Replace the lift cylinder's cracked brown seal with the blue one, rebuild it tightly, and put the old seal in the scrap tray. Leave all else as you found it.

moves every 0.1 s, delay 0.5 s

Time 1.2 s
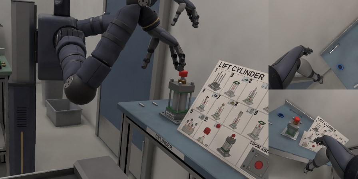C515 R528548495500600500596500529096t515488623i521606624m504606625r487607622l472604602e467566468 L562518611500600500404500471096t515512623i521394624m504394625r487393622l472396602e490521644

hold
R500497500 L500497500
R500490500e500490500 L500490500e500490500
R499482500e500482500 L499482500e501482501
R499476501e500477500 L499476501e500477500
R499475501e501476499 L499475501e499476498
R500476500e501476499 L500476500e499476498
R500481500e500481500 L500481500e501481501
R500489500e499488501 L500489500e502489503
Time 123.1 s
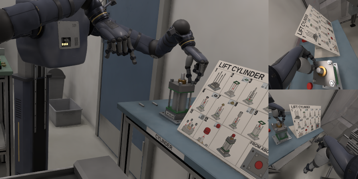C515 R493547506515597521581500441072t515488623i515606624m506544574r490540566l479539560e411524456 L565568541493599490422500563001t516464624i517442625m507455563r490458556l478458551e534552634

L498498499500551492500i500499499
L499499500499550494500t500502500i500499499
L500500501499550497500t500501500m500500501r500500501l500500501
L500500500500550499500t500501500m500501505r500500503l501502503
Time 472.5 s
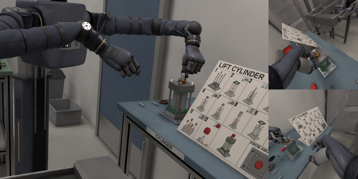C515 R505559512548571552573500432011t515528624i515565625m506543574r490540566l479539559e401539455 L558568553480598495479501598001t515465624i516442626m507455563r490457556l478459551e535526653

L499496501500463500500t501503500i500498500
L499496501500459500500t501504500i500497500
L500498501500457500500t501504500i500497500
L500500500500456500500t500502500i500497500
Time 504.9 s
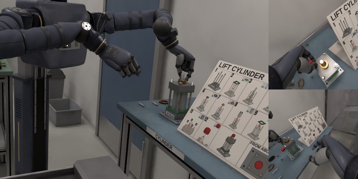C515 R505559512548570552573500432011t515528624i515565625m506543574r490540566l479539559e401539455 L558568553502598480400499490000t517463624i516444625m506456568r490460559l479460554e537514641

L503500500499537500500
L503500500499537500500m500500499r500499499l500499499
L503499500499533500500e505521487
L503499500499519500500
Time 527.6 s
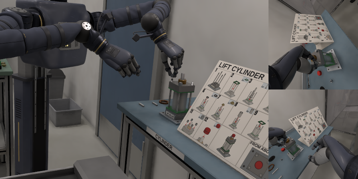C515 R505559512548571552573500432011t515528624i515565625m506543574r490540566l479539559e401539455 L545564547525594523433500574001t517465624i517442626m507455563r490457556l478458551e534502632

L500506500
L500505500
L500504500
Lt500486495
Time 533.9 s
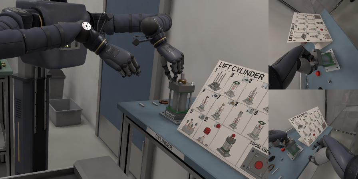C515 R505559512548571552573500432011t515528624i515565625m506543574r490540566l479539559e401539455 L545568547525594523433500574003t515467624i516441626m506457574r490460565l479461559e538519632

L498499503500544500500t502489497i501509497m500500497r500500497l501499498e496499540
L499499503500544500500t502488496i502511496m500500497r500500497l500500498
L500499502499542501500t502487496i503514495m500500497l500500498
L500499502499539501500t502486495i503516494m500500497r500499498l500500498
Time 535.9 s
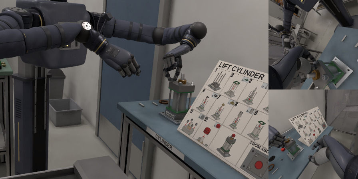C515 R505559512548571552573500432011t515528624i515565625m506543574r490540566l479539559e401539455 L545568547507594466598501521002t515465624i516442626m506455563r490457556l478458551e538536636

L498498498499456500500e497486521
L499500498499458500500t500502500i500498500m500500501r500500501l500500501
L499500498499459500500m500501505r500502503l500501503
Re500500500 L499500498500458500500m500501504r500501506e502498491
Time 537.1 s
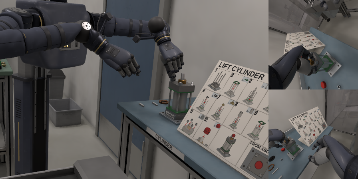C515 R505559512548571552573500432011t515528624i515565625m506543574r490540566l479539559e401539455 L545567547530594515456500590009t515470624i515437626m507457571r490459562l478460556e538530640

hold
Ll501501501
Lt500495500i500506500
hold
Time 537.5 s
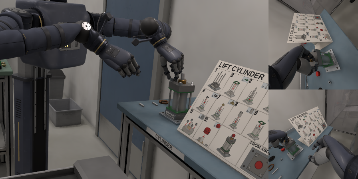C515 R505559512548571552573500432011t515528624i515565625m506543574r490540566l479539559e401539455 L545568547526594522433501574009t515470624i515437626m507457573r490459565l478460558e538530632

Lt500495500i501506500
Lt500495500i500502500
Lt500495498i501507497
Lt501489496i502514495m500500497r500500497l500500498
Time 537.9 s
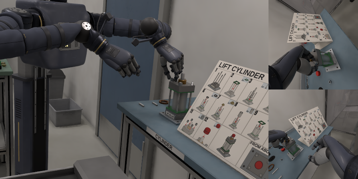C515 R505559512548571552573500432011t515528624i515565625m506543574r490540566l479539559e401539455 L545568547526594523433500574009t515470624i515437626m507457574r490460566l479461559e538530632

Lt502483493i504519492
Li503518493m500500497r500500497l501500497
L499499501500509500500m500500497r500500497l501499497
L498499501500527501500m500500497e500499529
L498499502500541501500m500500497r500500497l500500498
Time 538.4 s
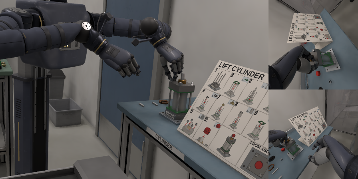C515 R505559512548571552573500432011t515528624i515565625m506543574r490540566l479539559e401539455 L545568547526594523433500574002t515466624i516442626m507457573r490460565l479461559e538530632

L498499503500545500500m500500497r500500497l500500498e496498539
L498500503499546500500
L499500503499545501500t502484495m500500497r499499497l500499498
L500499503499543501500
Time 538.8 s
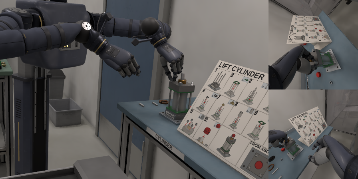C515 R505559512548571552573500432011t515528624i515565625m506543574r490540566l479539559e401539455 L545568547528594520442500581001t515465624i516443625m507457570r491460562l479461556e538530633

L500499503500541500500
L501499502500542500500m500499498r500499499l500499499
L501499502500543500500e502523481
L501500502500546500500e502529470
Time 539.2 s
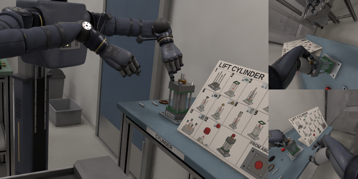C515 R505559512548571552573500432011t515528624i515565625m506543574r490540566l479539559e401538455 L545568547534594499505499600001t515465624i516442625m507456566r491460559l479460553e536530649

L502500502500552500500t501484494r500498499l500499499
L501500501500545500500
L500499501500524500500
hold
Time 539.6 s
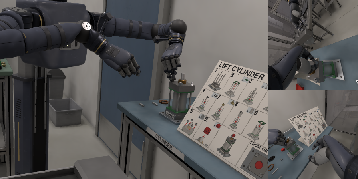C515 R505559512548571552573500432011t515528624i515565625m506543574r490540566l479539559e401539455 L545568547525594477569500572001t516465624i516443625m507455564r490458557l478459552e536536649

hold
hold
L499498500501488500500t501490497i501509497
L499497500501475500500t500499500i500501500
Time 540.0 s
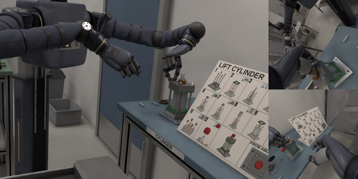C515 R505559512548571552573500432011t515528624i515565625m506543574r490540566l479539559e401539455 L545568547507594466598501522002t515466624i516443625m507455563r490457556l478458551e537541635

L498496500500463499500t500501500i500499500
L498495499500455499500t500503500i500498500e497493535
L498497499499453500500t501504499i500497499
L498499498499454500500t500503500
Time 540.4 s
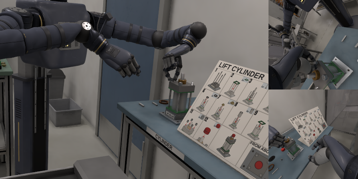C515 R505559512548571552573500432011t515528624i515565625m506543574r490540566l479539559e401539455 L545568547507594467597501523002t515466624i516443625m507455563r490457556l478458551e537541634

L498501498500455500500
L499500498500456500500i499498500m500500502r500501501l500501501e501497498
L500500497499455500500m500501505r500501502l501503503
L500502497500452500500m500501504r500502506l501503504
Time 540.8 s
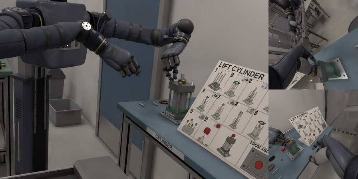C515 R505559512548571552573500432011t515528624i515565625m506543574r490540566l479539559e401539455 L545566547527594479562499578006t515469624i516440626m507455563r490457556l478458551e536539649

L500502497500450499500i500499500m499501507r500501504l501501505
L501503497500450499500r500501507l500500504
L501502498500461499500m499500505r500501505l500500502
L500501499501481499500m500500502l500500502
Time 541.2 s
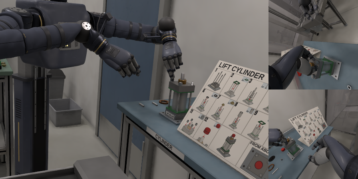C515 R505559512548571552573500432011t515528624i515565625m506543574r490540566l479539559e401539455 L545567547534594498508499600009t515470624i515438625m507455564r490457556l478458551e536537650

L500501501501495500500m500500502
Lm500499502r500500501l500500502
hold
Ll501500501
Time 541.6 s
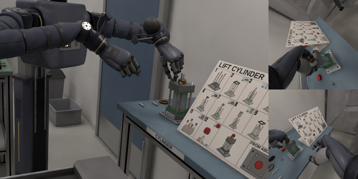C515 R505559512548571552573500432011t515528624i515565625m506543574r490540566l479539559e401539455 L545568546526594521437501577009t515470624i515436625m506457572r490459564l478461557e538537633

Lt500496500i500503500
Lt500495500i500504500
Lt500495500
Lt500495500i500504500
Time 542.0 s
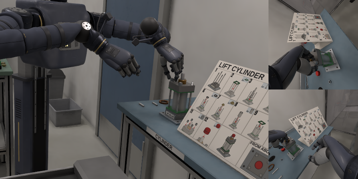C515 R505559512548571552573500432011t515528624i515565625m506543574r490540566l479539559e401539455 L545568547525594522433500574009t515470624i515436625m506457574r490460566l478461559e538537631

Lt500501500i500504500
Lt500497499i500502499
Lt501491497i501508497m500500498r500500498l500500499
L500500500t501483495i502513495m500500497r500500497l500500497
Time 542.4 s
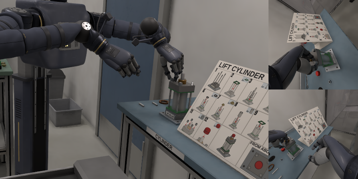C515 R505559512548571552573500432011t515528624i515565625m506543574r490540566l479539559e401539455 L545568547525594523433500574004t515467625i515439625m506456575r490460566l479461559e538537631

L500500500500503500500t502482494i503515495
L499500500500519500500m500500497r500500497l501500497
L499500501500537500500t502483494m500500497r500500497
L498500503500546500500m500500497l501499498e497499542
L498500503500548500500m500500497r500500497l500500498e496493539
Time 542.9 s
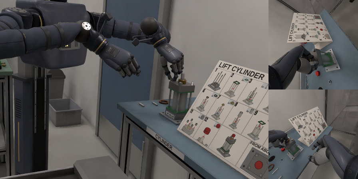C515 R505559512548571552573500432011t515528624i515565625m506543574r490540566l479539559e401539455 L545568547525594523433500574003t515466624i516441625m506456574r490460566l479461559e538537631

L499500503500546501500
L500500502499544501500t504483494m500500497r499500497l500500498
L500500502499543501500
L500500502500544500500i501514494m500500497r500499498l500499498
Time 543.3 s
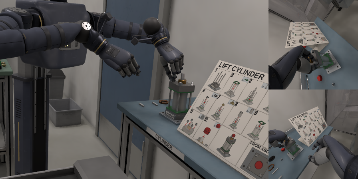C515 R505559512548571552573500432011t515528624i515565625m506543574r490540566l479539559e401539455 L545568547531594515457500590001t514465624i517442625m506456570r491460562l479461556e537538639

L501500502500545500500
L501500502500547500500m500500497l500499499
L501500501500552500500m500499498r499499499
L501500501500547500500
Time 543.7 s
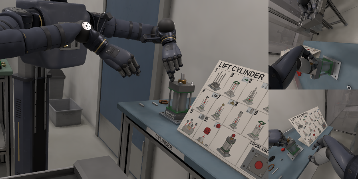C515 R505559512548571552573500432011t515528624i515565625m506543574r490540566l479539559e401539455 L545568547533594492524500597001t514464624i517442625m506456567r490460559l479460553e535536651

L500499500500527500500
Lr500498499l500499500
hold
hold
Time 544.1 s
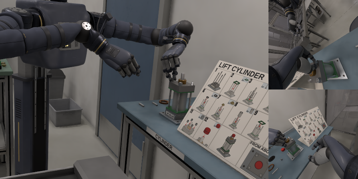C515 R505559512548571552573500432011t515528624i515565625m506543574r490540566l479539559e401539455 L545568547518594471585500553001t515464624i516442625m506456563r491459557l478459551e537540641

L498499500501488500500t501490497i501508497
L497498500501475500500t500498500i500501500r500501500
L497496500500463499500t500501500i500499500
L497495500500455499500t501502500i500497500
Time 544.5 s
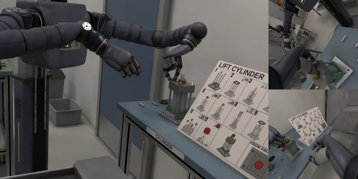C515 R505559512548571552573500432011t515528624i515565625m506543574r490540566l479539559e401539455 L545568547507594466598501521001t516465624i516442625m506455563r490458556l478459551e537540634

L498497499500453500500t501503500i500497500e497489529
L499499498499454500500
L499499498499456499500t500502500m500500501r500500501l500501500
L499499498499457499500m500500503r500502503l501502502e500499498
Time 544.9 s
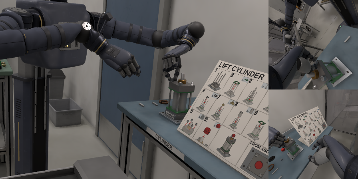C515 R505559512548571552573500432011t515528624i515565625m506543574r490540566l479539559e401539455 L545568547512594469593500538003t515466625i516442625m506455563r490457556l478458551e537541639

L499500497500455500500i500499500m500501506r500501506l500501503
L500501496500452500500m500503506r500501504l501502505
L501502496500451499500i499499500m500501506r500500503
L501502497500450499500m500499504r500500502l500500502
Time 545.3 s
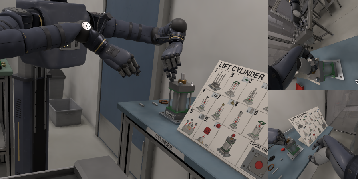C515 R505559512548571552573500432011t515528624i515565625m506543574r490540566l479539559e401539455 L545567547531594487541499591008t515469625i516438625m506455563r490458556l478458551e535536651

L501502498500459498500m500499504r500500502l500500502
L500500499500479498500r500500502l501501502
L500500500501494499500r500500502l501501503
Lm500500501r500500502
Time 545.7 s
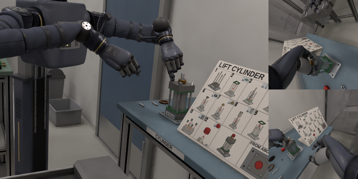C515 R505559512548571552573500432011t515528624i515565625m506543574r490540566l479539559e401538455 L545567547532594506483499599008t515470625i516437625m506456568r490459561l478460554e537537645

L500500501r500500502
hold
Lt499495500i500502501
Lt499494500i500504501
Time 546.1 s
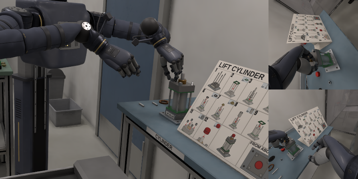C515 R505559512548571552573500432011t515528624i515565625m506543574r490540566l479539559e401539455 L545568546525594522433500574008t515470625i515437625m507456573r490460564l479461558e538537631

Lt500494500i501505500
Lt500499499i501507499
Lt500497499i500503499
Lt500491497i501509497m500500499r500500499l500500499
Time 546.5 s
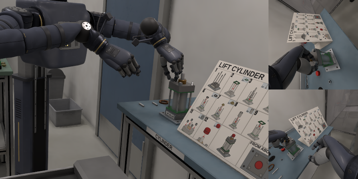C515 R505559512548571552573500432011t515528624i515565625m506543574r490540566l479539559e401539455 L545568547525594523433500574008t515469625i515436625m507456574r490460566l479461560e538537631

Lt501484495i502514495m500500497r500500497l500500498
Lt502480493i503517494l501500497
L500499500500502500500m500500497r500500497
L499500501500517500500m500500497r500500497l501499497e501497520
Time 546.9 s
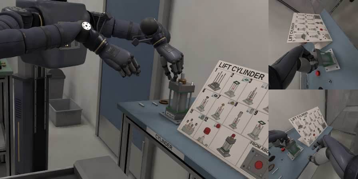C515 R505559512548571552573500432011t515528624i515565625m506543574r490540566l479539559e401539455 L545568547526594523433500574003t515466625i516440626m507456574r490460566l479461560e538537631

L499500502500535500500m500500497r500500497
L499500503500545501500m500500497r500500497l500500498
L499500503500548501500m500500497r500500497l500500498e496496541
L499500503499548501500
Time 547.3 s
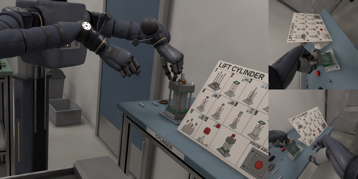C515 R505559512548571552573500432011t515528624i515565625m506543574r490540566l479539559e401539455 L545568547526594523433500575001t515465624i516442625m507456571r490460563l479461557e538537631

L500500502499545501500i503517493m500500497r500499498l500499498
L500500502499543500500
L501500502499544500500m500500497r499499498
L501500502500544500500
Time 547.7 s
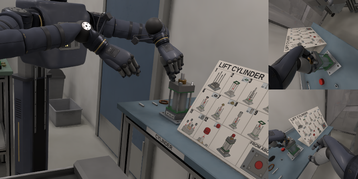C515 R505559512548571552573500432011t515528624i515565625m506543574r490540566l479539559e401539455 L545568547533594511471499596001t515464624i516442626m507456568r490460560l479461555e537537643

L501500502500546500500m500499498r499499499l500499499
L502500502500552500500
L502500501500549500500
L500499500500529500500r500499499l500499499
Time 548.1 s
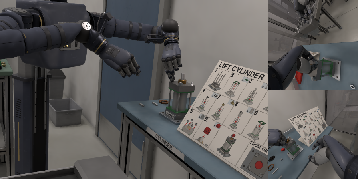C515 R505559512548571552573500432011t515528624i515565625m506543574r490540566l479539559e401539455 L545568547532594487538500593001t515465624i516442625m507456565r490459558l479460552e535536652

L499499500
hold
hold
L498498500501488500500t502488496i501511496
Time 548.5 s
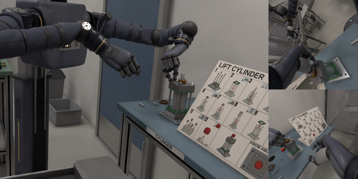C515 R505559512548571552573500432011t515528624i515565625m506543574r490540566l479539559e401539455 L545568547516594469589500545001t514464624i516442625m507455562r490458556l478459551e537540642

L498497500501475500500t500497499i500502499
L498496500500463499500t500501500i500499500
L497495499500455499500t500502500i500498500
L497496499500453499500t500503500i500497500e497489529
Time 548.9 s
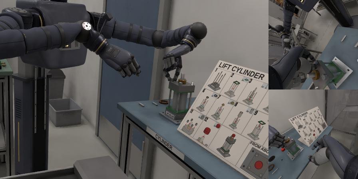C515 R505559512548571552573500432011t515528624i515565625m506543574r490540566l479539559e401539455 L545568547507594466598501521001t514465624i516442625m507455562r490457556l478458551e538540635

L499498498499455499500t501504500i500497500
L499500498499456500500i500497500
L499500498499457500500m500500502r500501502l500501501e500499499
L499500497499456499500m500501505r500501504l500501503
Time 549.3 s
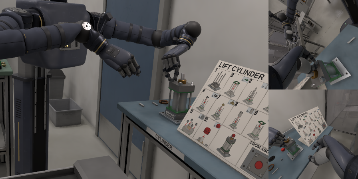C515 R505559512548571552573500432011t515528624i515565625m506543574r490540566l479539559e401539455 L545567547520594473581500559004t514466625i516440626m507455562r490457556l478458551e536540646

L500501496500452499500i499500500m500503506r500503505l501502506
L501502497500450500500i499500500m499500505r500501506l501501504
L501503497500450500500m500500503l501502504
L501502498500459499500m500500502r500500504l501501503
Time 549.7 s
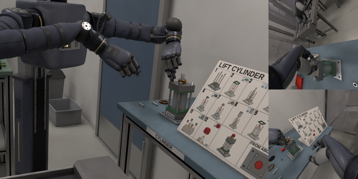C515 R505559512548571552573500432011t515528624i515565625m506543574r490540566l479539559e401539455 L545567547532594489534499594009t515470625i516437625m507455562r490457556l478458551e535536651

L500501499501478499500m500500502r500500502
L500500500501494499500m500500502r500500502l500500502
Lm500500502
Lm500500502r500500501
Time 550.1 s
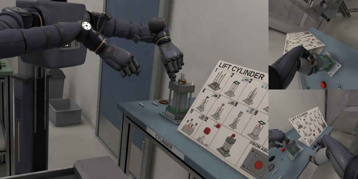C515 R505559512548571552573500432011t515528624i515565625m506543574r490540566l479539559e401539455 L545568547530594515457500590009t515470625i515436625m506456569r490460562l478460556e538537637

Lm500500502
Lt500496500i500504500m499500503
Lt500494500i501505500
Li501505500
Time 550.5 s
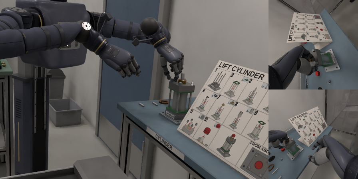C515 R505559512548571552573500432011t515528624i515565625m506543574r490540566l479539559e401539455 L545568547525594523433500574009t515471625i515436625m507457571r490460565l479461559e538537631

Li501506500
Lt500497499i500503499
Lt501490497i501509497m500500498r500500499l501500499
Lt501484494i502514494m501500497r500500497l501500497
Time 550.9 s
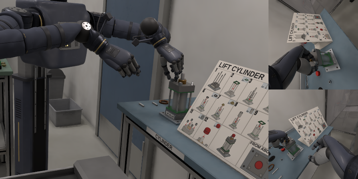C515 R505559512548571552573500432011t515528624i515565625m506543574r490540566l479539559e401539455 L545568547525594523433500574008t515470625i515437626m507457573r490460566l478461559e538537631

Lt502482493i503516493
L500500500500502500500t501482494i503516494m500500497r500500497l501500497
L499500501500517500500m500500497r500500497l501499497e501497520
L498500502500535500500m500500497
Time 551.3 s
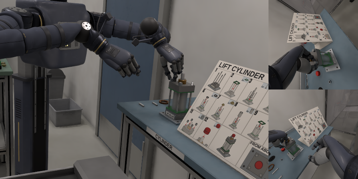C515 R505559512548571552573500432011t515528624i515565625m506543574r490540566l479539559e401539455 L545568547525594523433500574003t515467625i516441626m506457575r490460566l478461559e538537631

L498500503500545500500t503482494m500500497r500500497l500500498
L499500503500548501500m500500497r500499497l500500498e496496541
L499500503500548501500
L500500503499545501500t503483494m500500497r500499498l500499498
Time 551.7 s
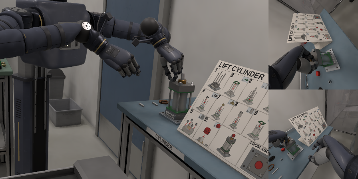C515 R505559512548571552573500432011t515528624i515565625m506543574r490540566l479539559e401539455 L545568547526594523434500575001t515465624i516442625m507457572r490460563l479461556e538537631

L500500502499544501500
L501500502500544500500i502517493m500500497r500499498l500499499
L501500502500544500500
L501500502500546500500
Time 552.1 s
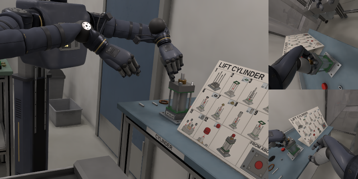C515 R505559512548571552573500432011t515528624i515565625m506543574r490540566l479539559e401539455 L545568547534594502498499600000t514464624i516442625m507456567r490459559l479460553e536535650

L502500502500551500500m500499499r499498499l500499499
L502500501500549500500
L501500500500529500500
L499500500500510500500
